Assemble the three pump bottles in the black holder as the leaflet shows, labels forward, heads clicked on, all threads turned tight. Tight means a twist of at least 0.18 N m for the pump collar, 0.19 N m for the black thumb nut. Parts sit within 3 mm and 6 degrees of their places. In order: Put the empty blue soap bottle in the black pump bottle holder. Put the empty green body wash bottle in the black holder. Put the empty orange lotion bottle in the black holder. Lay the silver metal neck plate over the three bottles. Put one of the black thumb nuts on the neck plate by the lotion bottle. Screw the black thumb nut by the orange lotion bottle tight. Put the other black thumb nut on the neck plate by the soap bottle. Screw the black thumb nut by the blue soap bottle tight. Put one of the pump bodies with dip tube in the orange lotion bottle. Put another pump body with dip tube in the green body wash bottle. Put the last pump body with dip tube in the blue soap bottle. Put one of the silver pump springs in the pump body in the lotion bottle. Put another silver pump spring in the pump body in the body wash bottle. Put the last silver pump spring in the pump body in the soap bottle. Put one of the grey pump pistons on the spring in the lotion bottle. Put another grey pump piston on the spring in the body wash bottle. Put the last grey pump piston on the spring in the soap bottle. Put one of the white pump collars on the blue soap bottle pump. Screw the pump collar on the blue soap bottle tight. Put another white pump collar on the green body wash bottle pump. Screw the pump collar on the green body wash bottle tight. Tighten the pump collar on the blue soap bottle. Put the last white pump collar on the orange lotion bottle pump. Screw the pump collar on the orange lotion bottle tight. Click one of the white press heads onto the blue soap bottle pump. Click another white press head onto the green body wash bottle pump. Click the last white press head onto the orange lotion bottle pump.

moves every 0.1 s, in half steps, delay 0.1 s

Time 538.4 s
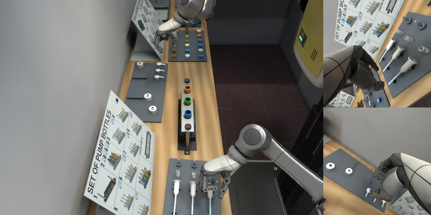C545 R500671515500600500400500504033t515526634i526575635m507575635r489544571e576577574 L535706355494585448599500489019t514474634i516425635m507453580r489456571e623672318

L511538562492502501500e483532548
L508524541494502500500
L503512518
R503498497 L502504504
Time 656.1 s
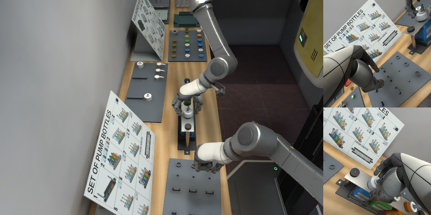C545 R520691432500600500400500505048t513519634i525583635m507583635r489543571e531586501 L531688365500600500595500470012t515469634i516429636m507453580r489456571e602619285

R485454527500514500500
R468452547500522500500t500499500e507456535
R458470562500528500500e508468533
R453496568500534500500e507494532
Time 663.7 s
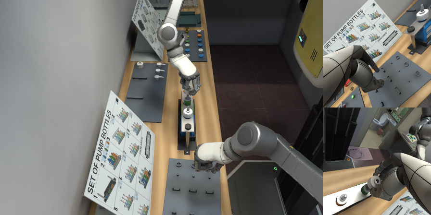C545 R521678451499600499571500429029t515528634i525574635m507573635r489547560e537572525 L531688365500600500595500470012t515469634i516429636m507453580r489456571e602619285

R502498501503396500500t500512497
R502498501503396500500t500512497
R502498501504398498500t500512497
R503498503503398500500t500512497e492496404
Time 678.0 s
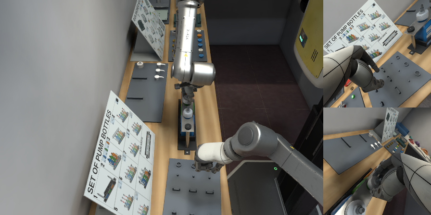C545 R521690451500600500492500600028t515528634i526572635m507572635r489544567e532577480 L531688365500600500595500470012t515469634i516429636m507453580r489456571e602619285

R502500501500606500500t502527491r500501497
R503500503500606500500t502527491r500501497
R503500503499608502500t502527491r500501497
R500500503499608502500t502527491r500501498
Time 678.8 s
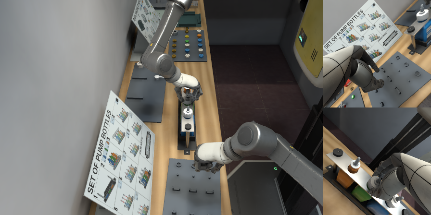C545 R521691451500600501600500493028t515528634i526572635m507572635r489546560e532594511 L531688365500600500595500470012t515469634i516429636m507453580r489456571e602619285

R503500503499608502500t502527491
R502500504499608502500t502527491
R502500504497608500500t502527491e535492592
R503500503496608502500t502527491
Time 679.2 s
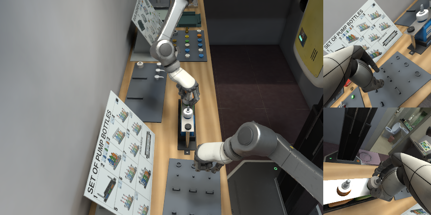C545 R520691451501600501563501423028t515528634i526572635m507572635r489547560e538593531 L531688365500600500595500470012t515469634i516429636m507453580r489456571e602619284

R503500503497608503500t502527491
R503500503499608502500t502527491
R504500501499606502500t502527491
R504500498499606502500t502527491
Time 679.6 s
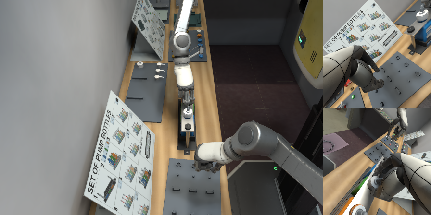C545 R520691451501600501488501401028t515528634i526572635m507572635r489547560e541583537 L531688366500600500595500470012t515469634i516429636m507453580r489456571e602620284

R504498498499608502500t502527491e476446438
R502498501500608503500t502527491e481492458
R502500504502608504500t502528491e489552491
R506502505503608503500t502528491m499488496e490582494
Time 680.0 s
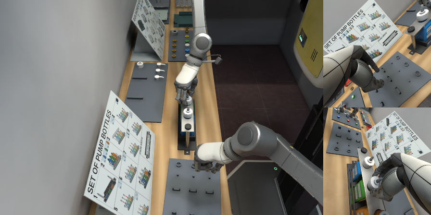C545 R520691450502600499426500433028t515527634i526571635m507571635r489547560e538577529 L531688365500600500595500470012t515469634i516429636m507453580r489456571e602619285

R509500505504608501500t502528491e481572460
R507500504504586501500t502528491e480546449
R507500501503544503500t502528491e487518463
R506498500t501528491
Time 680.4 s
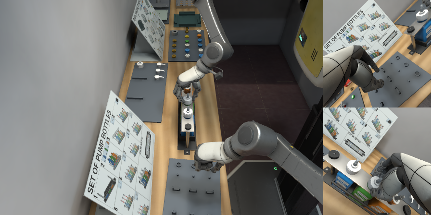C545 R520691452502600499400502501028t515527634i526571635m507572635r489547560e536590524 L531688365500600500595500470012t515469634i516429636m507453580r489456571e602619285

Rt501528491
Rt501528491
Rt500516496i499492498m500493498
Rt500501500i500499500m500499500
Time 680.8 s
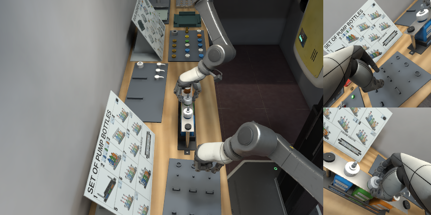C545 R521691451500600500400501507028t515527634i526571635m507572635r489547560e535590522 L531688366500600500595500470012t515469634i516429636m507453580r489456571e602619285

Rt500499500i500501500m500501500
hold
Rt500500499i500501500m500501500
Ri500501500m500501500
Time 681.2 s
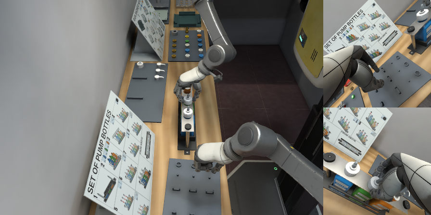C545 R521691451500600500400501507032t514525634i527573636m507574635r489547560e535590522 L531688365500600500595500470012t515469634i516429636m507453580r489456571e602619285

Rt499496500i500505500m500504500
Rt499493500i499510499m500509499r500498505
Rt499494501i499507500m500508500r500497507
Rt500498500m500504500r500497507
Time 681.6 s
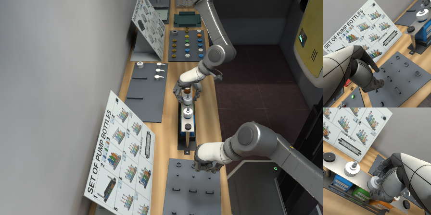C545 R521691451501600500400501507046t513519634i526581635m507581635r489545564e535590522 L531688365500600500595500470012t515469634i516429636m507453580r489456571e602619285

Rr500499506
Rt500501500
Rr500500503
hold
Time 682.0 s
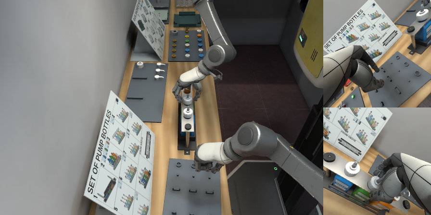C545 R521691451501600500400501507046t513519634i526582636m507582635r489544571e535590522 L531688365500600500595500470012t515469634i516429636m507453580r489456571e602619285

hold
Rt500503500i500496500m500497500
Rt501506500i500493500m500493500
Rt501509500i500490500m500491500
Rt502511500i500494500m500490500
Rt501503500i500494500m500495500
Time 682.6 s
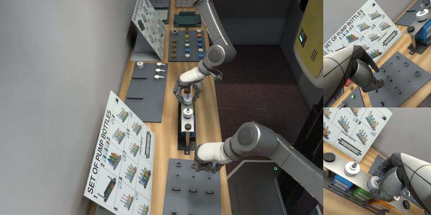C545 R521691451501600500400501507032t514526634i526574636m507574635r489544571e535590522 L531688365500600500595500470012t515469634i516429636m507453580r489456571e602619285

Rt500503499i499496499m500498499
Rt501514496i499491497m499494497r500500498
Rt502526492i498488496m499490495r500500497
R502500501500520500500t503529491i498487496m499488495r500500497
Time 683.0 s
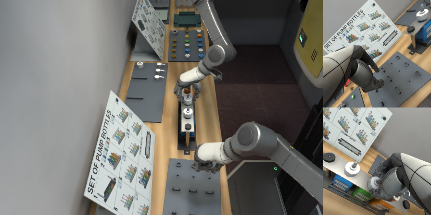C545 R521691451501600500400501507030t515526634i526572635m507572635r489544570e535590522 L531688365500600500595500470012t515469634i516429636m507453580r489456571e602619285

R502498501500562500500t503528491i498485496m500487495r500500497
R504498501500574500500t502528491r500500497e489536454
R504498501502544501500t502528491r500500497
Rt502528491r500500497
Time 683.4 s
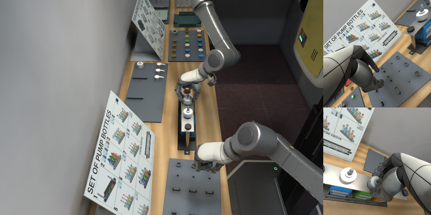C545 R521691451501600499408501539028t515527634i527571635m507572635r489544566e533595517 L531688365500600500595500470012t515469634i516429636m507453580r489456571e602619285

Rt502528491i496487496r500501497
Rt503528491r500501497
Rt503528491
Rt502523493i497489497m499489496
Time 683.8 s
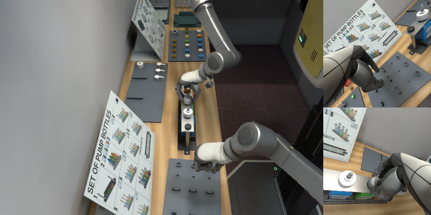C545 R521691451500600500410500544028t515527634i527571635m507573635r489545563e533596515 L531688365500600500595500470012t515469634i516429636m507453580r489456571e602619285

Rt501509498i499496499m500496499
Rt500499500i501500500m500501500r500500501
Ri500501500
hold
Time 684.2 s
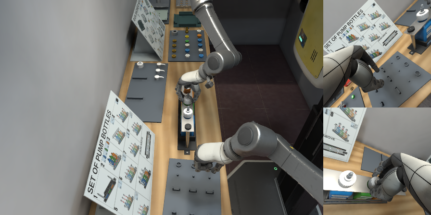C545 R521691451500600500410500545031t514526634i528572636m507574635r489545562e533596515 L531688365500600500595500470012t515469634i516429636m507453580r489456571e602619285

Rt500499500i499501500m500501500
Rt500498500i500502500m500502500
Rt499494500i500508500m500507500r500499502
Rt499494500i499510499m500507500r500499505
Rt499496500i499507500m500505500r500499506
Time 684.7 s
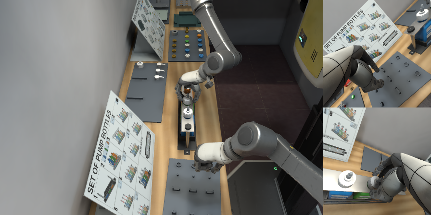C545 R521691451500600500411500545043t514521634i527580636m507580635r489544565e533596515 L531688365500600500595500470012t515469634i516429636m507453580r489456571e602619285

Rt500499500i499502500r500500506
hold
Rr500500502
hold
hold
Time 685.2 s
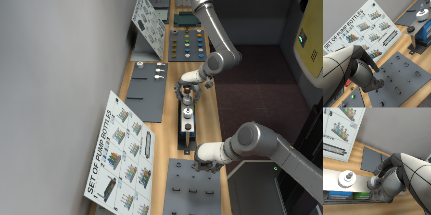C545 R521691451500600500411500545046t513519634i526582636m507582635r489544571e533596515 L531688365500600500595500470012t515469634i516429636m507453580r489456571e602619285

R502482501
R502464501
R501446498500496500500e499456504
R502438491500490500500e499446504
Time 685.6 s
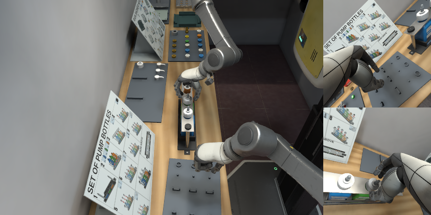C545 R521686451500600500411500545046t513519634i526582636m507582635r489544571e533594516 L531688365500600500595500470012t515469634i516429636m507453580r489456571e602619285

R501452483500480500500
R501474477500470500500
R500488472500466500500
R500496472500466500500
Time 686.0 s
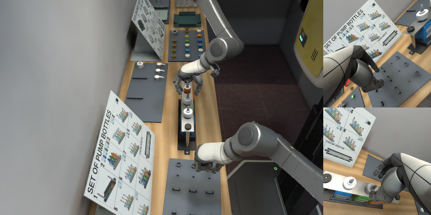C545 R520677446500600500403500525046t513519634i526582636m507582635r489544571e533584516 L531688365500600500595500470012t515469634i516429636m507453580r489456571e602619285

R500498472500466500500e498488499
R500498472500466500500e498486499
R500498472498464499500e501490498
R500500472497464500500
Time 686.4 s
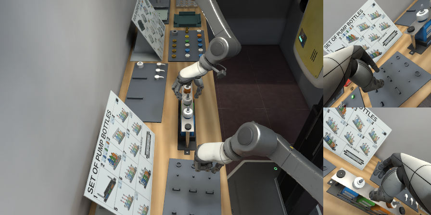C545 R520677440500600501400500502046t513519634i526582636m507582635r489544571e533583515 L531688365500600500595500470012t515469634i516429636m507453580r489456571e602619285

R499506473499466502500
R499514476497470500500
R500522482497478500500
R502530491498486499500
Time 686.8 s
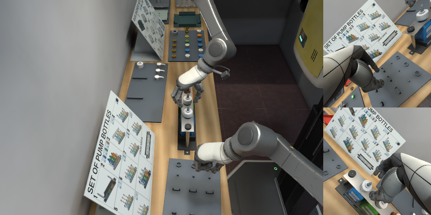C545 R519680434500600501402500478046t513519634i526582636m507582635r489544571e533583515 L531688365500600500595500470012t515469634i516429636m507453580r489456571e602619285

R503534497e497526497
R503534500e497528495
R502534501499500502500e498530493
R502532504
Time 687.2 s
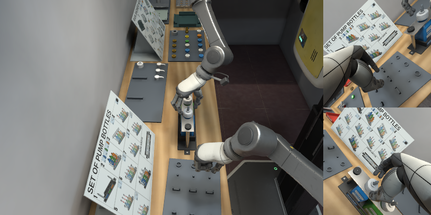C545 R519688432501600500403501474046t513519634i526582636m507582635r489544571e532590513 L531688365500600500595500470012t515469634i516429636m507453580r489456571e602619285

R502520504
hold
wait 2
Rt501503500i500496500m500497500
Rt501507500i500492500m500493500
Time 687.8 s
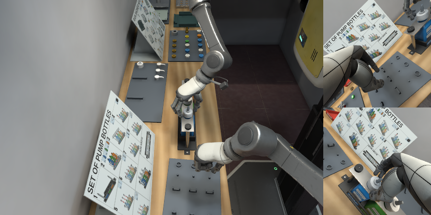C545 R519691433500600500403500474046t513519634i526582636m507582635r489544571e533593514 L531688365500600500595500470012t515469634i516429636m507453580r489456571e602619285

Rt502510500i500490500m500490500
Rt502510500i500494500m500490500
Rt500499500m500495500
Rt500504499i499496499m500498499
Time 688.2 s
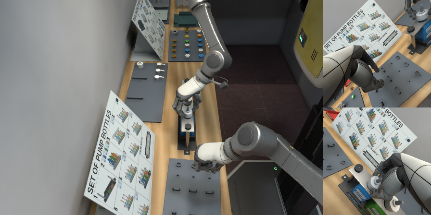C545 R519691433500600500403500474031t514526635i526574636m507573636r489544571e533593514 L531688365500600500595500470012t515469634i516429636m507453580r489456571e602619285

Rt501516496i498491498m500494497r500500498
Rt503528492i498487497m499490496r500500497
R504498501500524500500t503529490i498486495m499488495r500500497
R503498500500566500500t503529491i498484495m499487495r500500497e493532452
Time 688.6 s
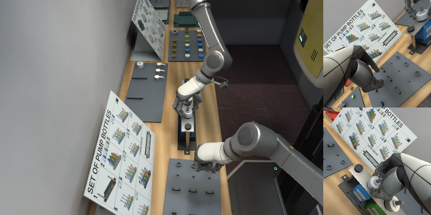C545 R519691433501600500402500481028t515528634i526573636m506572635r489544568e532594512 L531688365500600500595500470012t515469634i516429636m507453580r489456571e602619285

R504498501502572501500t503528491r500500497
R504498501502540501500t503528491r500500497
Rt503529491r500500497
Rt503529491r500501497
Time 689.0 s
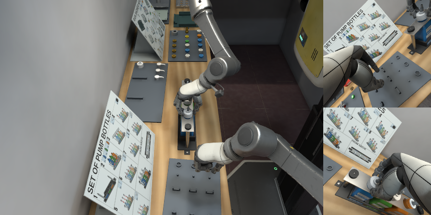C545 R520691432500600500401500512028t515527634i527572635m506571635r489544565e532598507 L531689365500600500595500470012t515469634i516429636m507453580r489456571e602619285

Rt503529491r500501497
Rt501515496i498492498m500494498r500500499
Rt500500499i500499500m500499500r500499502
Rt500499500i500501500m500501500
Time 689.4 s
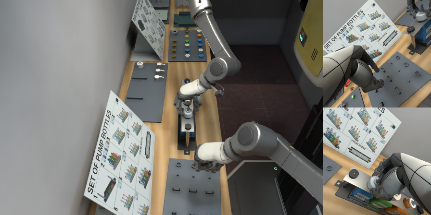C545 R520691433500600500401500513029t515527634i527572635m506571635r489544562e532598506 L531688365500600500595500470012t515469634i516429636m507453580r489456571e602619285

hold
R503498503500502500500t500501500i500501500m500501500
Rt500500499i500501500m500501500
Rt499496500i500505500m500505500
Rt499493500i499509500m500510500r500500503
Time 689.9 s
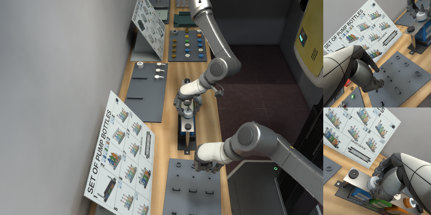C545 R520691433500600500401500514033t514525634i527574636m506573635r489543564e532598506 L531688365500600500595500470012t515469634i516429636m507453580r489456571e602619285

Rt499495500i499507500m500508500r500500505
Rt500498500m500504500r500500505
Rr500500504
Ri499500500
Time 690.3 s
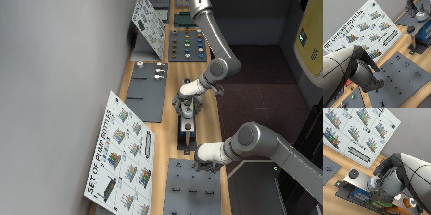C545 R520691432500600500401500514047t513519634i526582636m506582635r489543569e532598506 L531688365500600500595500470012t515469634i516429636m507453580r489456571e602619285

Rm501500500
hold
hold
R499482504t500498500i500503500m500503500e498484499
R494464510e498464509
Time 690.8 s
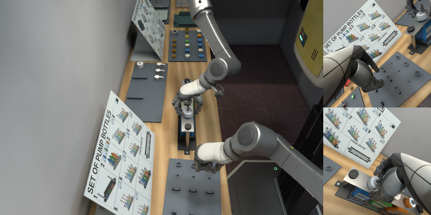C545 R519690433500600500401500514047t513519634i525582636m507582635r489543571e531597506 L531688365500600500595500470012t515469634i516429636m507453580r489456571e602619285

R478450532
R462446554t500499500
R451458574
R445476584e522464576
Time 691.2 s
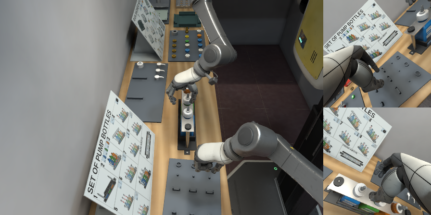C545 R513681441500600500401500514051t513518634i525585636m507585635r489543571e533589514 L531688365500600500595500470012t515469634i516429636m507453580r489456571e602620284

R443490586e524474570
R443500586e525484566
R446510585500498500500e528496566
R448514587e527500557
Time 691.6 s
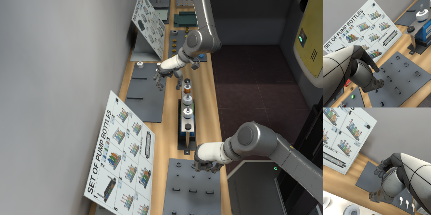C545 R500679459501600500401501513051t513517634i525585636m507585635r489543571e538583530 L531688365500600500595500470012t515469634i516429636m507453580r489456571e602619285

R451520589e527504555
R451520589e527508552
R453524589e527516546
R456524589500500503500e525516539
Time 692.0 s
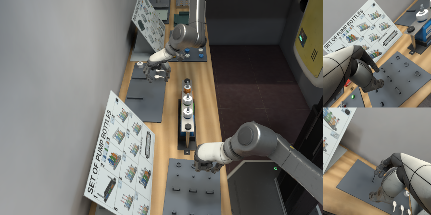C545 R488685480501600500401501513051t513517634i525585636m507585635r489543571e545584544 L531688365500600500595500470012t515469634i516429636m507453580r489456571e602619285

R459528589500498503500e523516535
R459526589e521516531
R462530591e518516525
R464532592
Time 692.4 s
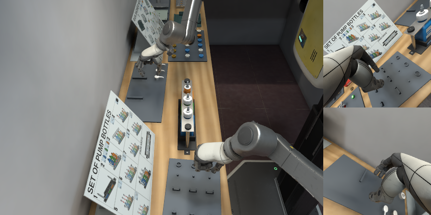C545 R479691497501600501401500512051t513517634i525585636m507585635r489543571e549587550 L531688365500600500595500470012t515469634i516429636m507453580r489456571e602619284

R466532592
R468532591499500502500
R469532592
R474534593e506532508
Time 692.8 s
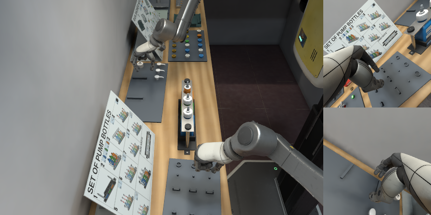C545 R471699520501600500401501511051t513517634i525585636m507585635r489543571e554593556 L531688366500600500595500470012t515469634i516429636m507453580r489456571e602619285

R476534593500498503500e506530505
R478534591e505540504
R479536593
R482534592
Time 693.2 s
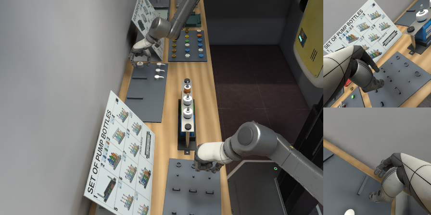C545 R466706538500600500401500510051t513517634i525585636m507585635r489543571e556598557 L531688366500600500595500470012t515469634i516429636m507453580r489456571e602619285

R485534592
R488534589
R493526567502500501500
R497514544
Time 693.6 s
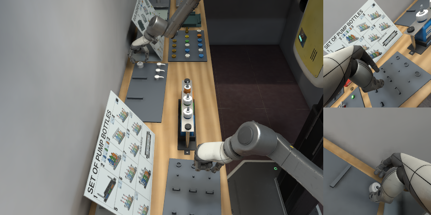C545 R462715559500600500400500510051t513517634i525585636m507585635r489543571e556609556 L531688366500600500595500470012t515469634i516429636m507453580r489456571e602619285

R499506520
hold
hold
R503496500500500500500
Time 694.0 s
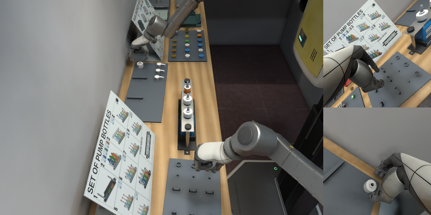C545 R461716561500600500400500510051t513517634i525585636m507585635r489543571e556611555 L531688366500600500595500470012t515469634i516429636m507453580r489456571e602619285

hold
R503498500
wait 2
R505498497
hold
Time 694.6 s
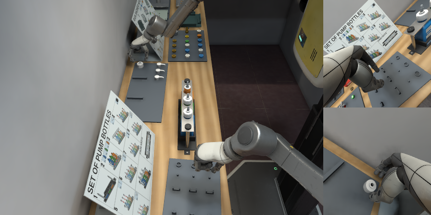C545 R461715561500600500400500510051t513517634i525585636m507585635r489543571e556610555 L531688366500600500595500470012t515469634i516429636m507453580r489456571e602619285

hold
hold
R504512501
R504526501500498500500
